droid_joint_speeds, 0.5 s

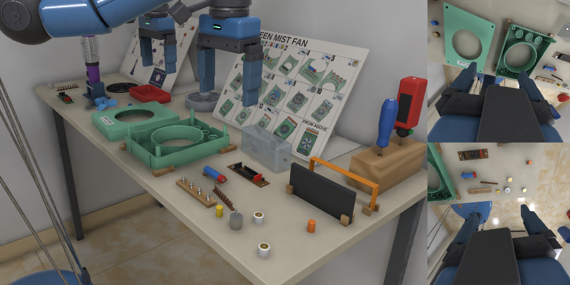R joints 39 -3 117 0 -114 -39, 330 -424 253, 0 0 -100, 0 -100 0, 94. L joints -32 15 85 0 -100 32, 462 -31 206, 0 0 -100, 0 -100 0, 94. Torso joints 845. Base. Camera -116 -875 451, 61 67 -42, 74 -68 0

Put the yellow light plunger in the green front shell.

[0.02, 0.03, -0.05, 0.01, 0.01, -0.02, 0.00, -0.02, 0.03, -0.05, -0.01, 0.01, 0.02, 0.00, 0.000, -0.005, -0.053, -0.138]
